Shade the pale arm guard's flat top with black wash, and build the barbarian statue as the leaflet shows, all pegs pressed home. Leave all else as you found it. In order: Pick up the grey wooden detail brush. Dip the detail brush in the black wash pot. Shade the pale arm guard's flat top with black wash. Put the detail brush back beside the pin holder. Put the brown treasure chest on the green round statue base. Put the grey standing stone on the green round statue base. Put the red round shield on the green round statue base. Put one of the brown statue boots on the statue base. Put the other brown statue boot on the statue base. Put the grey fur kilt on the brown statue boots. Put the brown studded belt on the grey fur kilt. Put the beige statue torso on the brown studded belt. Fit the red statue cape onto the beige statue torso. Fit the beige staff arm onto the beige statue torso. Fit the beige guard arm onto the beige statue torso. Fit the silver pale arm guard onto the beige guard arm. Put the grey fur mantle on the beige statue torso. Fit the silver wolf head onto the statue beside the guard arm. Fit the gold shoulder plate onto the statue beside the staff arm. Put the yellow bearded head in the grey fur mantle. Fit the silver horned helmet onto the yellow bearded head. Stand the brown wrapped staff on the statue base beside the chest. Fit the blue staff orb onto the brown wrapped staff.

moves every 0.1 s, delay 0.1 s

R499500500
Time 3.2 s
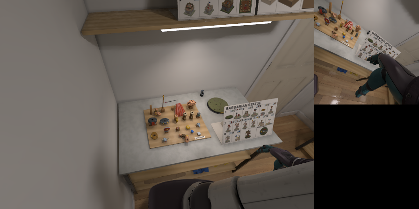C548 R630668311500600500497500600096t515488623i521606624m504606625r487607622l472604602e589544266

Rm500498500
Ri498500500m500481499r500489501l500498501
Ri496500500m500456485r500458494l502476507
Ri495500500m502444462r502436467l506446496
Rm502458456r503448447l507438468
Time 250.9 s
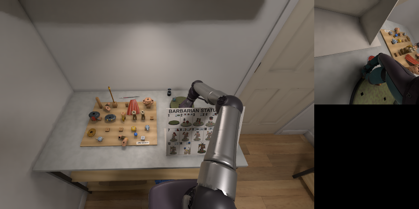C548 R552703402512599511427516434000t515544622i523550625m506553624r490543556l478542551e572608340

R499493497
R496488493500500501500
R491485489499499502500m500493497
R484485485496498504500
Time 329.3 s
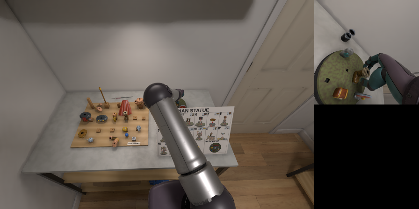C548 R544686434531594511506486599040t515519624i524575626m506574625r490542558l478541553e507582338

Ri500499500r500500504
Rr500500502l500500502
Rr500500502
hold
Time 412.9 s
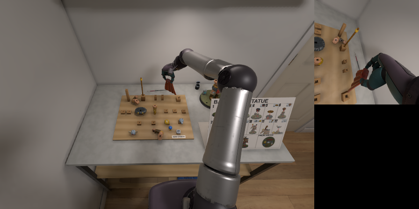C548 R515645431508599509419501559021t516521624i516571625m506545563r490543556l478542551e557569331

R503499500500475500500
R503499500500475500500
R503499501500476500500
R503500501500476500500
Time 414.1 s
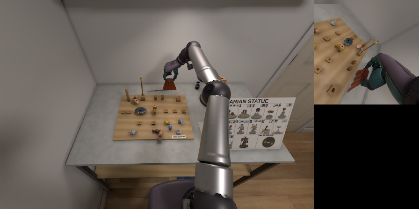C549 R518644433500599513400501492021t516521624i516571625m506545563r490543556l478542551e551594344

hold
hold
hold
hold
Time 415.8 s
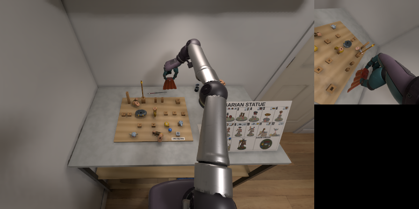C548 R520634435501599512400502491021t516521624i516571625m506545563r490543556l478542551e553586346

R501480498e498483502
R501481498e499483502
R501486498e501484502
Re502490502
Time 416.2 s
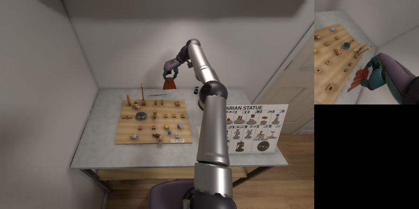C548 R517636432501599512400502493021t516521624i516571625m506545563r490543556l478542551e548586343

hold
hold
R500499498
hold
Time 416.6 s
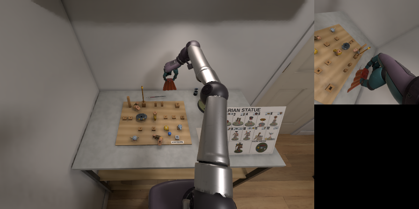C548 R519643431501599512400502492021t516521624i516571625m506545563r490543556l478542551e552593342

hold
B500498500
B500492500
Rt500513497i501488498 B500481500
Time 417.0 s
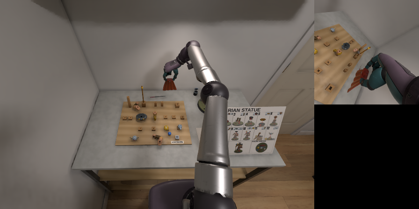C548 R520643431501599512400502492021t516521624i516571625m506545563r490543556l478542551e553592342

B500469500
R504499499500500501500 B500458500
B500449500
B499442500
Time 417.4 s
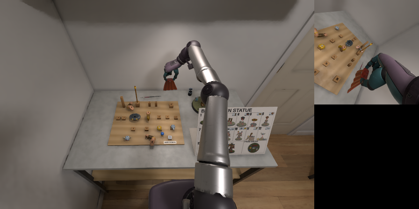C548 R528642432501599512400502493021t515522624i515571626m506545563r490543556l478542551e560592343

R500499498 B499437500
B500434500
B500434500
B500435500
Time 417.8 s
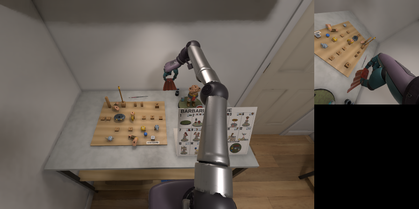C548 R525642434500599512400501492021t515522624i515571626m506545563r490543556l478542551e558592346

B500438500
B500443500
B500451500
B500460500
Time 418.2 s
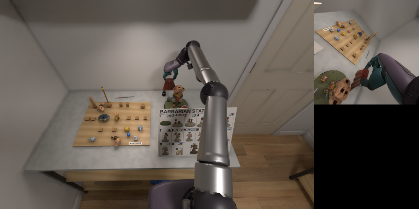C548 R530639436500599512400501490021t515522624i515571626m506545563r490543556l478542551e563589348

B500470500
B500481500
B500492500
hold
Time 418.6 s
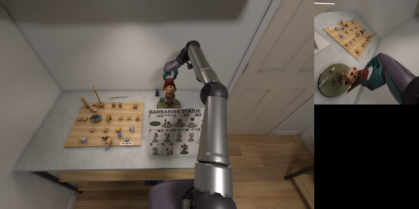C548 R519643431500599512400501491021t515522624i515571626m506545563r490543556l478542551e552593342

hold
hold
hold
hold
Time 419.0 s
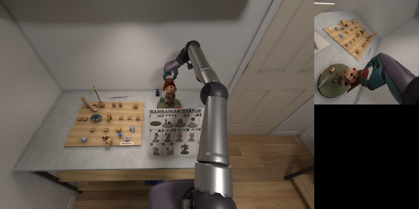C548 R519643431500599512400501491021t515522624i515571626m506545563r490543556l478542551e553593342

hold
hold
R503504498
R506510498
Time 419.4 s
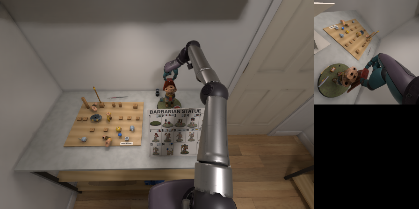C548 R519644431500599512400501491021t515522624i515571626m506545563r490543556l478542551e552593342

R508515498
R508516498
R506513498
R503509498
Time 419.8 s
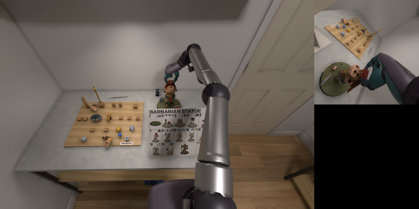C548 R521649430500599512400501491021t515522624i515571626m506545563r490543556l478542551e555595342

R501505498
hold
hold
hold
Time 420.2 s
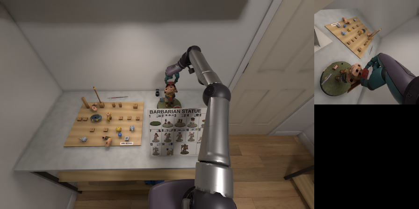C548 R521650430500599512400501491021t515522624i515571626m506545563r490543556l478542551e555595342

hold
R500500498
R500501497501501500500
R501503497502501500500
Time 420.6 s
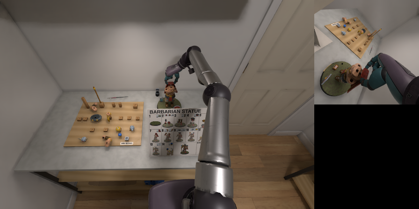C548 R521651430500599513400501492021t515522624i515571626m506545563r490543556l478542551e556595342

R501503497503501501500
R501504497
R501504497502500501500
R500504498502500500500
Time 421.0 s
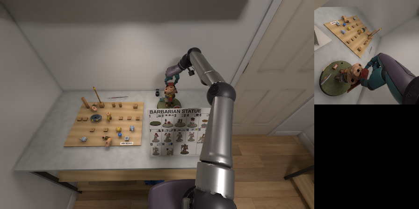C548 R521652430500599515400501492021t515522624i515571626m506545563r490543556l478542551e559592341

hold
R500501499
R500501498
hold
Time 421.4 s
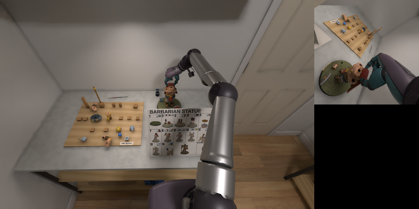C548 R521653430500599516400501492021t515522624i515571626m506545563r490543556l478542551e559592340

R501501498
hold
R500501499
R500501499
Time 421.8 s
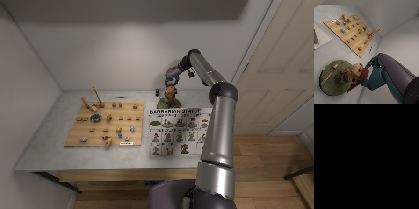C548 R522654430500599516400501492021t515522624i515571626m506545563r490543556l478542551e560592340

R500501499
R500501498
R500501498
R500502498
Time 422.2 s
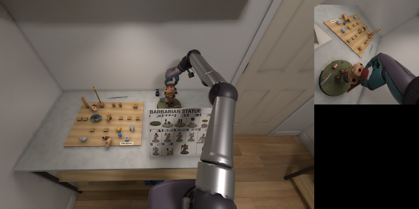C548 R521654430500599516400501492021t515522624i515571626m506545563r490543556l478542551e560592340

R500503499
R500504499
R500504499
hold
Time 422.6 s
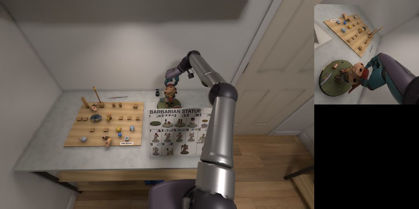C548 R521655430500599516400501492021t515522624i515571626m506545563r490543556l478542551e560593341

R501503498
R500499499
hold
hold
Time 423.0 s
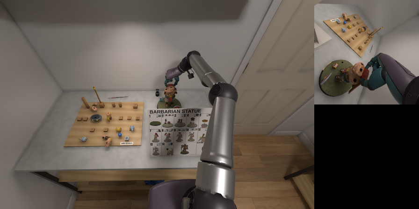C548 R521656430500599516400501492021t515522624i515571626m506545563r490543556l478542551e560593341

R500499498
hold
hold
Rt500510498i501489497
Rt500504499i501495499
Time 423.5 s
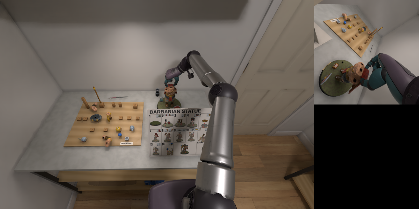C548 R521656430500599516400501492023t514521624i515572626m506545563r490543556l478542551e560593341

Rt500499500i500501500
Rt500498500i500503500
Rt500496500i500505500
Rt500493500i500508500m500499504r500499502l500499503
Rt500495500i500505500m500499506r500498506
Rt501498500m500500506r500499505l501498506
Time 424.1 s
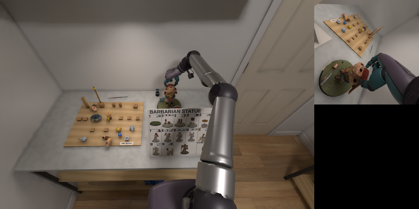C548 R521656430500599516400501492032t514515624i515579626m506544566r490541559l478541553e560593341

Rm500500506l500499503
Rm500500505r500500502l500500503
R501499498m500499504r500500502l500500502
R501494498r500500502
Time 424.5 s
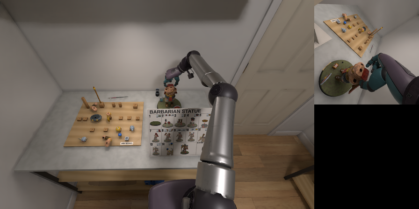C548 R521656430500599516400501492031t515515624i515579626m506544573r490541563l478540557e560593341

R501488498m500500501r500500502
R500481499499503500500m500500501r500500502l501500501
R500476499497507500500i500499500
R499475499495512501500r500499501
